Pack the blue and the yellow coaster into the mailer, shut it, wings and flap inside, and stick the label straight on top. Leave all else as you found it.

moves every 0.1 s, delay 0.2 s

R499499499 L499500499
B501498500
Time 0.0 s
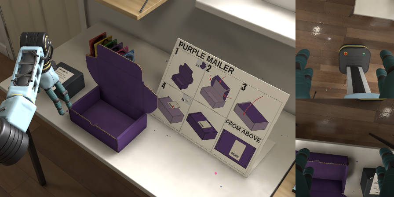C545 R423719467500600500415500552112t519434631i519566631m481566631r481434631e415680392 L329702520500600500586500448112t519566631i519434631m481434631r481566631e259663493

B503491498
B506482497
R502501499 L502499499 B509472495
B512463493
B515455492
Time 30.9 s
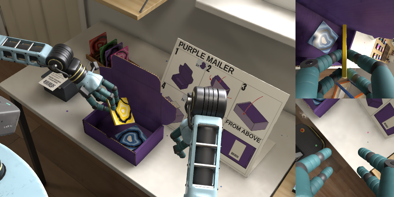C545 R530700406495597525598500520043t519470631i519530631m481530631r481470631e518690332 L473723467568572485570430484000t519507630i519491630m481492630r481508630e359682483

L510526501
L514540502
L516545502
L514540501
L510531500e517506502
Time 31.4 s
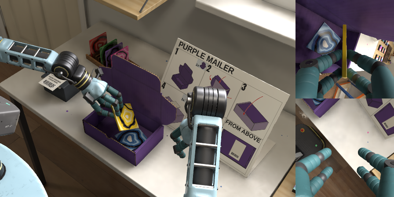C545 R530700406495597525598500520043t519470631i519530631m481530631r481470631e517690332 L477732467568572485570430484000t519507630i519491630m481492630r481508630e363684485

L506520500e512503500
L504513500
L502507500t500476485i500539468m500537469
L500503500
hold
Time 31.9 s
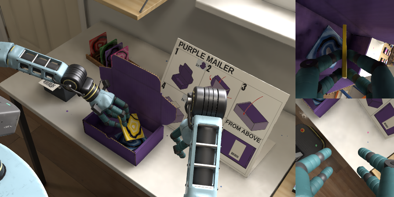C545 R530700406495597525598500520043t519470631i519530631m481530631r481470631e517691332 L481744468568572485570430484000t519508630i519491630m481492630r481508630e369687486

hold
hold
L499500500500500501500t500487494i500522488m500522488r500478488
L498500500500500502500t500499500i500499500m500499500r500499500
L497500500501500505500t500502500i500498500m500498500r500502500
L497501500502500507500t500504500i500496500m500496500r500504500
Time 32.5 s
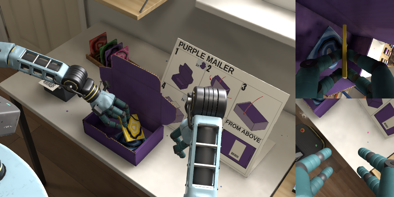C545 R530700406495597525598500520043t519470631i519530631m481530631r481470631e517691332 L481745468567572485571431484002t519508630i519490631m481491631r481509631e370687486

L496502500503500511500t500511500i500491500m500490500r500511500
L495504500503500514500t500521500i500479499m500479499r500520500
L494506501504500518500t500517500i500484500m500483500r500517500
L494509501505500520500t500510500
L494511501505500521500i500496500
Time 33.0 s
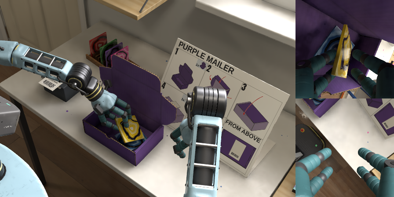C545 R530700406495597525598500520043t519470631i519530631m481530631r481470631e517691332 L479747468554583488581444482038t519527631i519473631m481473631r481526631e375685484

L494513500505500520500m500499500
L493514501504500517500
L493514501503500512500i500501500
L494513501502500507500
L495512500
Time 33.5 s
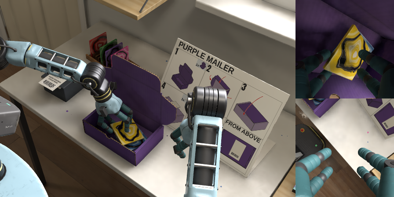C545 R530700406495597525598500520043t519470631i519530631m481530631r481470631e517691332 L477752469531595493592468479045t519530631i519469631m481469631r481530631e384683480

L496511500
L496507500
L494493501
L491475502
L492455502e488483495
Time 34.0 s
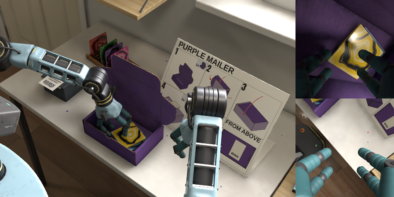C545 R530700406495597525598500520043t519470631i519530631m481530631r481470631e517691332 L475757469527596494594472479044t519530631i519470631m481469631r481530631e386684480

L495443501
L498446499
L499458499
L499476500
L499489500
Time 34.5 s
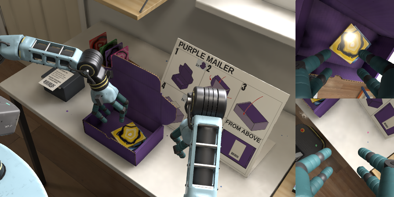C545 R530700406495597525598500520043t519470631i519530631m481530631r481470631e518690332 L473736470527596494594472479044t519530631i519470631m481469631r481530631e382677478

hold
hold
hold
R497499506501508505500 L494496501503506497500
R496498514502517510500 L489491504505513495500
R495497523502527517500 L484485507508520492500
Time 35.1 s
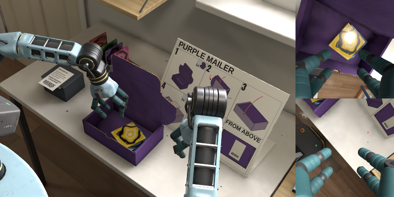C545 R530700406495597525598500519043t519470631i519530631m481530631r481470631e518690332 L473734470527596494594472478044t519530631i519470631m481469631r481530631e381676477

R494497529502532521500 L481481510510525490500
R494497531501535524500e500493516 L478477514511528489500
R494498532500536526500e500493516 L477474518512529489500
R494497532499536527500 L477471523511529490500
R494497532498535527500 L477468527511529490500
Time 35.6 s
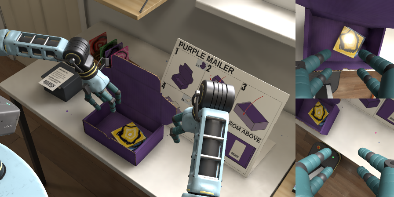C545 R528699417480593532594527478043t519470631i519530631m481530631r481470631e518688338 L466726474538592496577466446044t519530631i519470631m481469631r481530631e367678481

R494498532496534528500 L478467531510530490500
R494498532494533529500 L479468534510530490500e478513505
R494498532493532530500 L482470537510530489500
R494498531491531530500 L485474538509530489500
R494497531490530531500 L488480538509530490500
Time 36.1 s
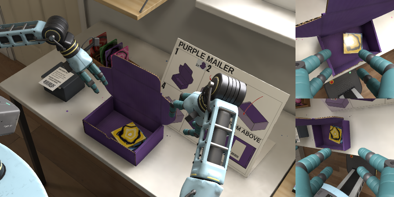C545 R525698431462583541553556436043t519470631i519530631m481530631r481470631e518687347 L457713486549586491540468414044t519530631i519470631m481469631r481530631e356684484

R494498532489529532500 L490486536509530490500
R494498532487528532500 L494493534510530490500
R494498531486526533500e498500526 L496499530510530490500
R494498531485525533500 L499506527510531490500
R495498531484524533500 L500511523510531490500
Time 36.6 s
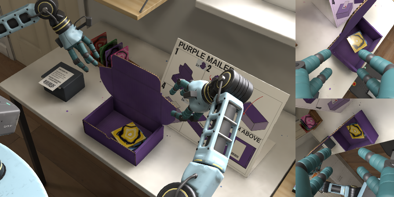C545 R523697445446569548492553416043t519470631i519530631m481530631r481470631e518687357 L453706502555580478494478403044t519530631i519470631m481469631r481530631e357690487

R494498532482522534500 L502516520510531491500
R495498531482520533500 L503518517509529491500
R495498525485516528500 L503516512508524493500
R496499517489511520500 L503513508506517495500
R497499509494506512500 L501507503504510497500
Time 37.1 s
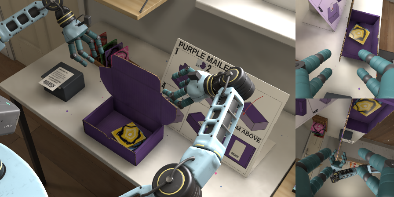C545 R520696459433552553446514417043t519470631i519530631m481530631r481470631e516689370 L454711511553577464449494414044t519530631i519470631m481469631r481530631e367696489

hold
hold
hold
hold
hold
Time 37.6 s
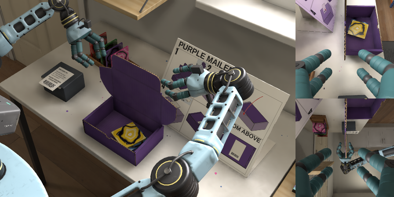C545 R519695463429546554439500421043t519470631i519530631m481530631r481470631e516690372 L454714513551577461439500421044t519530631i519470631m481469631r481530631e369697489

hold
R499499498
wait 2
R493504503t500506500i500495500m500495500r500505500 L504505495t500496500i500505500m500505500r500495500
R487507508 L508512492e501502500
R482511511t500506500i500495500m500495500 L511518489t500496500i500505500m500505500
R481511513t500506500i500495500m500495500r500505500 L512519489t500496500i500505500m500505500r500495500
R480512513t500506500i500495500m500495500r500505500 L512519489t500496500i500505500m500505500r500495500
R481511513t500506500i500495500m500495500r500505500 L512519489t500496500i500505500m500505500
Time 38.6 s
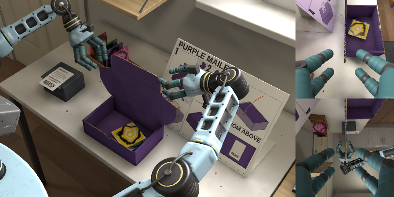C545 R516697465430546554439500421034t519476631i519526631m481526631r481474631e516691372 L457717511551577461439500421036t519526631i519474631m481473631r481526631e369697489

R483510511t500506500i500495500m500495500r500505500 L510517490t500496500i500505500m500505500r500496500
R486508508t500506500i500495500m500495500r500505500 L508513492t500496500i500505500m500505500r500496500
R491505505t500506500i500495500m500495500r500505500 L505508494t500496500i500505500m500505500r500496500
R495502502t500506500i500495500m500495500r500505500 Lt500496500i500505500m500505500r500496500
Rt500506500i500495500m500495500r500505500 L500501498t500496500i500505500m500505500r500496500
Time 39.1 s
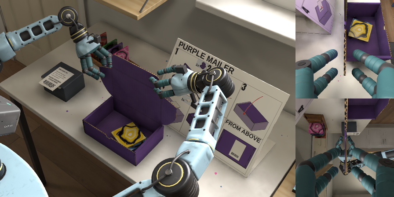C545 R508702471430546554439500421016t519486631i519518631m481518631r481482631e517692372 L462726507551577461439500421021t519519631i519482631m481481631r481519631e369700490

Rt500506500i500495500m500495500r500505500 Lt500496500i500505500m500505500r500496500
Rt500505499i500495500m500495500r500505500 L499500499t500496500i500505500m500505500r500496500
R499500499i500495500m500495500r500505500 Lt500496500i500505500m500505500r500496500
Rt500501500i500495500m500498500r500505500 L500500499t500496500i500505500m500505500r500496500
R498500499501500499500i500501500m500501500r500505500 Lt500496500i500505500m500505500r500496500
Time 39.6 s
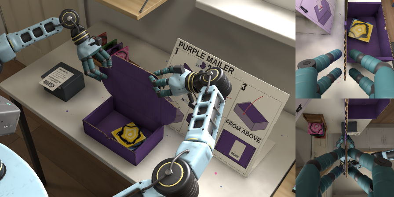C545 R508703472430546554439500421002t519494631i519512631m481512631r481488631e517692372 L462726506551577461439500421009t519514631i519488631m481488631r481514631e369700490

R496500497507500495500r500505500e503497490 Lt500496500i500503500m500505500r500501500
R494500494514500489500t500507496i500490495m500490496r500508496 Lt500496500i500499500m500504500
R492502489524500481500t500517490i500472485m500473486r500522486 Lt500495498i500509496m500508496r500492497
R490504486532500474500t500525483i500460471m500462473r500534473 Lt500484491i500525485m500523485r500475487
R489507485539500469500t500526482i500458468m500463471r500537469 Lt500475483i500536472m500535472r500463474
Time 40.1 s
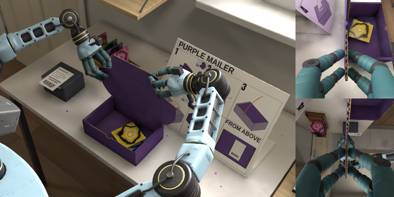C545 R507703471432545557439508421000t519495631i519511631m481510631r481494631e518691369 L463726506551577461439500421001t519510631i519493631m481493631r481512631e369700490

R489511485542499467500i500459468r500538468 Lt500473482i500537470m500537469r500463472
R491515486544499466500m500465473
R492518488544499465500i500460469r500537469 Lt500475483
R494521490544500465500i500460468r500537468
R495522493544500465500
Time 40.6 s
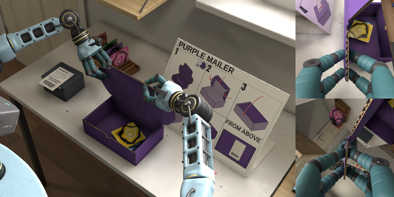C545 R503705466449532580457570444000t519497630i519509631m481506630r481494630e523699347 L463727506551577461439500421000t519508630i519495630m481495630r481508630e370701490

R497524496543500466500
R500524498542500467500e498558498
R502523501539500469500e495559506
R504521503536500472500
R505518504531500477500i500462469m500465472r500537468
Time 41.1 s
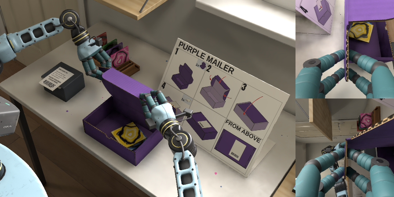C545 R501712464457499590503600502000t519496630i519508630m481506630r481494630e524720338 L463727506551577461439500421000t519508630i519496630m481495630r481508630e370701490

R505515503524500483500
R503509501511500493500
R501502499496500504500
R498494497478500518500
R497488496464500528500
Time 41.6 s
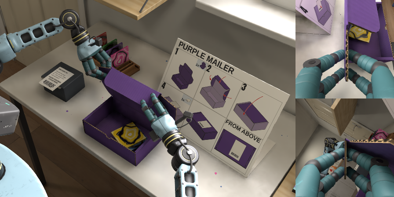C545 R502717465453476585534584542000t519495630i519507630m481506630r481494630e520738342 L463727506551577461439500421000t519508630i519496630m481495630r481508630e370700490

R497483496456500534500
R499481498454500536500
R502483500458501532500i500463471r500537469
R503486501465501526500
R503491501477501516500
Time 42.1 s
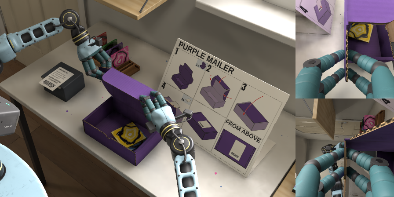C545 R501711464456504590494600492000t519495630i519507630m481507630r481495630e524713338 L463727506551577461439500421000t519508630i519496630m481495630r481508630e370701490

hold
hold
R501501499499500501500
hold
Rt500521487i500470479m500471480r500530478
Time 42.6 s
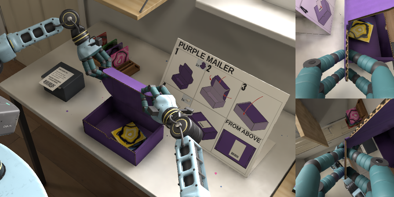C545 R502709464455519587476592468000t519495630i519507630m481507630r481495630e523706340 L463726506551577461439500421000t519508630i519496630m481495630r481508630e370700490

Rt500508497i500489495m500489495r500511495
Rt500499500i500501500m500501500r500499500
Rt500497500i500503500m500503500r500497500
R500500499t500496500i500505500m500504500r500495500
Rt500482500i500517500m500517500r500483500
Rt500475499i500519500m500519500r500478500
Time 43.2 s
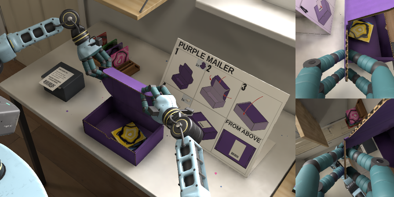C545 R502709464455519587476591467002t518491631i519510631m481510631r481491631e523706340 L463727506551577461439500421000t519508630i519496630m481495630r481508630e370700490

Rt500482499i500515500m500515500r500483500
Rt500494500r500492500
hold
R499500499
R499500498
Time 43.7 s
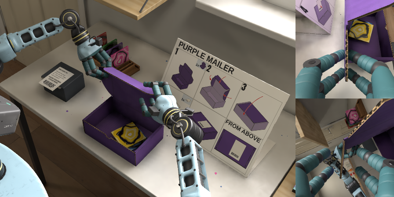C545 R502709464455519587476591467043t518469631i519528631m481527631r481472631e523706340 L463727506551577461439500421000t519508630i519495630m481495630r481508630e370700490

R500499496
R505497488
R510495479500499499500
R514493472502496495500
R514492471505491490500e497503485
R512493479508483480500
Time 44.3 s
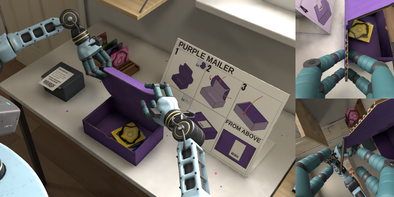C545 R504708460455519587476591467042t518471631i519529631m481528631r481471631e523707335 L463727506551577461439500421000t519508630i519495630m481495630r481508630e370700490

R510493488512477472500
R510494496514473466500
R511493498516473464500
R514493499516473463500
R516492499516473463500
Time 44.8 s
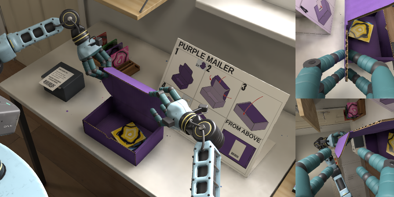C545 R509706453442525577511597478042t518471631i519529631m481529631r481471631e523707337 L463727506551577461439500421000t519508630i519496630m481495630r481508630e370700490

R518494501516473463500e499486542
R519497502516473463500e496484542
R519501503516472463500e493484541 Li500536471r500464471
R519504504516472464500
R517508506516471464500
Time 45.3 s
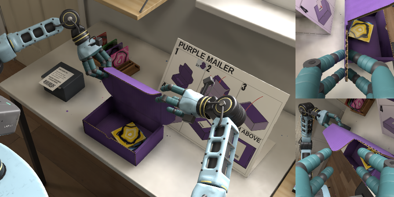C545 R517704453432546558566573520042t518471631i519529631m481529631r481471631e523702356 L463727506551577461439500421000t519508630i519495630m481495630r481508630e370700490

R516513508516471464500
R514518509516471464500
R512521510515472466500
R509520509511476472500
R505516507508482479500
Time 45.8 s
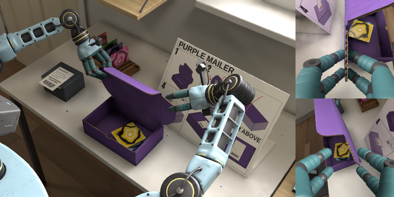C545 R525709455440567543573524564042t518471631i519529631m481529631r481471631e519698371 L463727506551577461439500421000t519508630i519495630m481495630r481508630e369700490

R502509503504490487500
hold
hold
R500500499
hold
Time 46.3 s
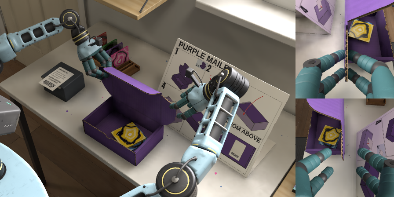C545 R527715458449577538561501579042t518471631i519529631m481529631r481471631e518697374 L463727506551577461439500421000t519508630i519495630m481495630r481508630e369700490

hold
R494505502t500505500i500495500m500495500r500505500
R490511504501500500500
R487516505t500505500i500495500r500505500
R486518506t500505500i500495500m500496500r500505500
R485518506t500505500i500495500m500496500r500505500
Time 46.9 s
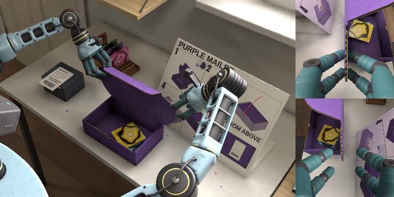C545 R526717459449577538561501579036t518474631i519526631m481526631r481474631e518698374 L463727506551577461439500421000t519508630i519495630m481495630r481508630e369700490

R486518506t500505500i500495500m500496500r500505500
R488516505500501500500t500505500i500495500m500496500r500505500
R490513504t500505500i500495500m500496500r500505500
R493508502t500505500i500495500m500496500r500505500
Rt500505500i500495500m500496500r500505500
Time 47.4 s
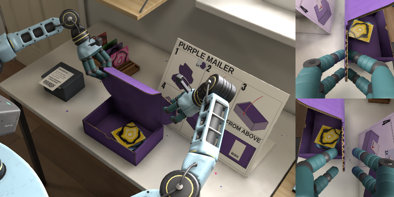C545 R521724462449577539561500579022t518482631i519519631m481520631r481481631e520702371 L463727506551577461439500421000t519508630i519495630m481495630r481508630e369700490

R498501500t500505500i500495500m500496500r500505500 L499499499500500499500
Rt500505500i500495500m500496500r500505500
Rt500505500i500495500m500496500r500505500
R499500499501501499500t500505500i500495500m500496500r500505500e500497498 L499499498500499500500
R497499497501510499500i500495500m500496500r500505500 L497499496500491500500
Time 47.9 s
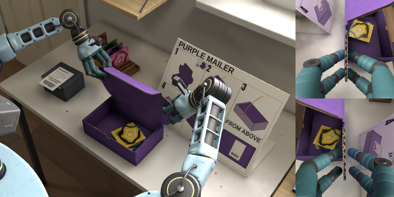C545 R519727462450577539562500579007t518489631i519512631m481514631r481488631e520703371 L463727506551577461439500421000t519508630i519495630m481495630r481508630e369700490

R494499494500519500500t500500499i500495500m500501500r500505500 L495499493500482500500
R492499492500526501500t500511494i500485492m500486493r500514492 L494499490500474499500
R491499491500528501500t500521487i500470480m500471482r500528481 L494499488500471499500
R490499493501529500500t500528481i500462468m500461470r500535470 L495499488500471499500
R490499494500529500500r500533473 L496499488499471499500e476489494
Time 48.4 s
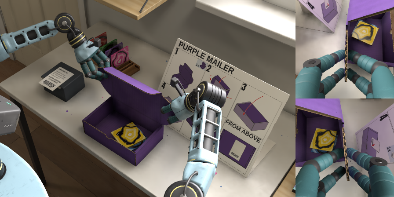C545 R518727461460577549577500563000t518493630i519507631m481511630r481496630e523702359 L462727504558577473457501409000t519508629i519496630m481495630r481507629e358700490

R489499495500529500500m500462471 L497499488499471500500
R489499496500529501500t501526483 L498499488499471500500
R488499497501529500500e497487487 L500499488499471500500
R488498498501529500500 L501499488499471499500
R488498499500529500500 L502499488499471499500
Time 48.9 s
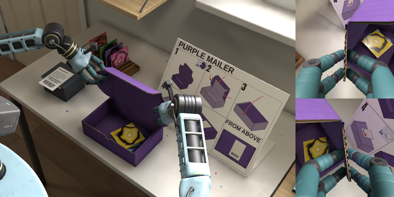C545 R515727459482577561596499529000t518494630i519506630m481510630r481497629e523700351 L460727501564577497495501400000t519508629i519496630m481495630r481507629e351695488

R488499500500529501500 L503499488500471499500
R488499501500529501500 L504500489500471500500
R488499502501529500500 L505500489500470499500
R488499502501529499500 L506500488501470499500
R487500502502529498500e490480523 L506500488502471498500e528477491
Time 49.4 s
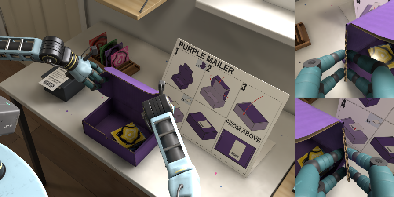C545 R510727459512577563598500482000t519494630i519507630m481510630r481497629e521692351 L461727497558577527541500409000t519508629i519495630m481495630r481507629e354686485

R487500502504527497500e489480523 L505501488503473496500e528478490
R487502500507525496500 L503502487505475494500
R487504498510521494500i500462468r500532474 L501504487508479492500
R487506495513517492500 L498507485511483490500
R487508492515512490500 L495509485514488487500
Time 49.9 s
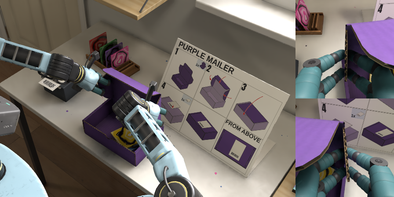C545 R507728459536574557585499447000t519495630i519507631m481509630r481497629e518686358 L463727493547574549572500431000t519508629i519495630m481495630r481507629e362679482

R487511489518507487500 L493512485516493485500
R488514487520502485500 L491515486519498484500
R488517486521499483500 L489518487521501484500
R490518487521498482500 L490519487523502484500
R491518488519498483500e501513519 L491519489521502485500e531509500
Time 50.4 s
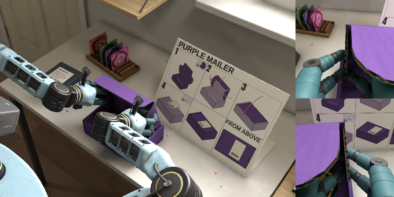C545 R502732455557549566575502434000t519495630i519507631m481509630r481497629e517687362 L460731487550549571583498444000t519508629i519495630m481495630r481507629e370677480

R493513492514498488500 L494513492515502489500
Rt500525484i500462467r500532475 L497507495
hold
hold
Lt499476485m500537469
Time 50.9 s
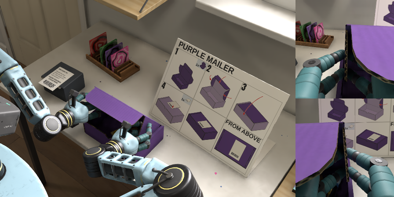C545 R499737452561523575577503436000t519495630i519507631m481509630r481497629e518690367 L457737484558523578581497441000t519507629i519495630m481495630r481507629e378679480

Rt500524485i500463469m500464473r500531476
Rt500512494i500479488m500480490r500516491
R499499500t500499500i500501500m500501500r500499500
Rt500498500i500502500m500502500r500498500
Rt500496500i500504500m500504500r500496500
Rt500487500i500511499m500511500r500486500
Rt500478501i500523499m500523500r500476501
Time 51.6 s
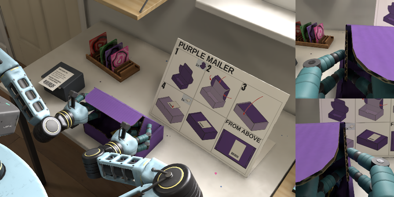C545 R499737452561523576577502437002t518493630i519510631m481512630r481495630e518690367 L457737484558523578581497441000t518508629i519495630m481495630r481507629e378679480

Ri500520499m500522500
Ri500511500m500510500
Rm500501500
Rm500497500
hold
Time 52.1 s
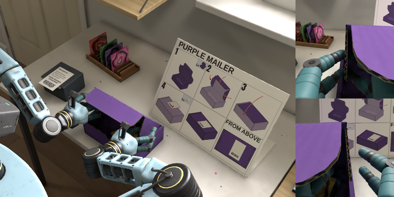C545 R499737452562523575577502436044t518471631i519531631m481533631r481472631e518690367 L457737483558523578581498441000t518508629i519495630m481495630r481507629e378679480

R499499498
R495500493496504503500
R489503485490509507500
R481505477484513514500
R474505470479516519500
R469503466477516524500
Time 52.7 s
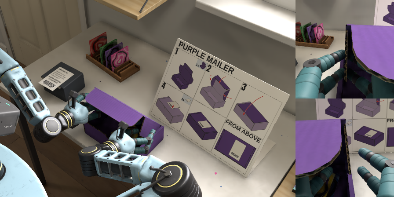C545 R496738448565534568572501430044t518470631i519530631m481531631r481470631e516689369 L458737483558523578581498441000t518508629i519496630m481495630r481507629e378679480

R466501465476515528500
R465491470480517529500e493489505
R465477478486522528500e483473506
R466461488491528526500e474460506
R468449496494531524500e469456502
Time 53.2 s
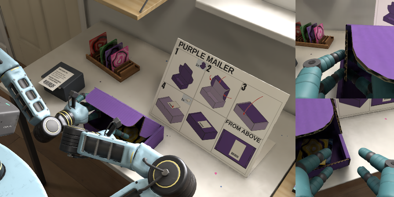C545 R482737434557574536552502414044t518470631i519530631m481531631r481470631e513685372 L458737483558523578581498441000t518508629i519495630m481495630r481507629e378679480

R473443504496532524500e470463503
R479442513498533524500e471469503
R488449524498533524500e474478510
R496461534499534523500e477489519
R504476542499534522500 Lt501476485m500537468r500465472
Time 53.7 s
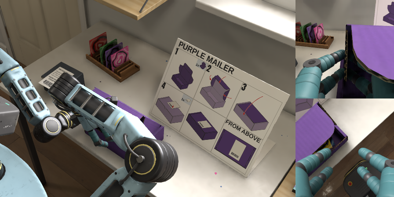C545 R472717435540591510510506401044t518470631i519530631m481531631r481470631e503671373 L458737483558523578581498441000t518508629i519496630m481495630r481507629e378679480

R509489547498534520500
R512500549498534520500
R512509549498534519500
R511517542498530516500
R508523531499522511500
